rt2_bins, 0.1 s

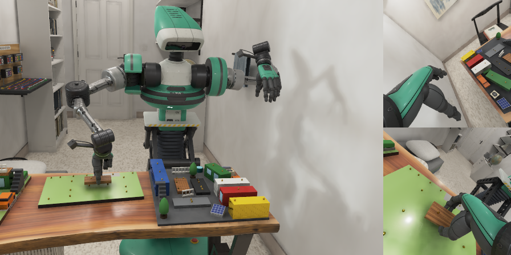R 423 -339 806, -2 -1 -100, -100 -9 2, 45, tips 15 17 124, 23 77 125, 6 77 125, -10 42 56, -22 42 51. L 360 328 1126, 0 -1 -100, -100 1 0, 96, tips 15 12 123, 21 -106 124, 4 -106 125, -13 -107 122, -28 -104 102. Base. Camera 1654 -231 1336, -95 19 -25, 19 98 5

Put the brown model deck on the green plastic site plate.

0 128 128 126 128 128 128 173 128 128 128 128 128 128 128 128 128 128 128 128 128 128 128 128 128 128 128 128 128 0 128 128 128 128 128 128 128 128 128 128 128 128 128 128 128 128 128 128
